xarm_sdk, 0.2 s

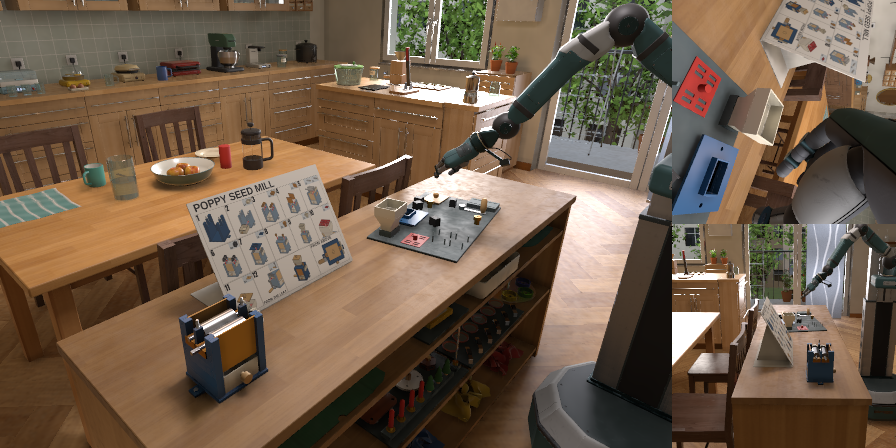R 290 -619 1003, -32 -59 -74, 91 -40 -7, 21, tips 15 22 124, 15 72 125, 6 43 75. Base. Camera 1538 129 1474, -65 -64 -42, -70 71 1
arm.set_servo_cartesian([289.9, -619.2, 1003.4, -174.6, 42.1, 69.9])
arm.set_gripper_position(187)
arm.move_thumb(15.3, 21.7, 124.1)
arm.move_index(15.2, 72.1, 125.3)
arm.move_middle(6.2, 43.4, 74.7)
base.move(0.0, 0.0, 0.0)

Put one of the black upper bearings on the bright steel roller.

arm.set_servo_cartesian([290.5, -619.2, 1003.1, -174.4, 42.2, 69.9])
arm.set_gripper_position(189)
arm.move_thumb(15.5, 21.4, 124.1)
arm.move_index(15.4, 72.3, 124.9)
arm.move_middle(6.2, 43.5, 74.8)
base.move(-24.1, 0.0, -0.1)
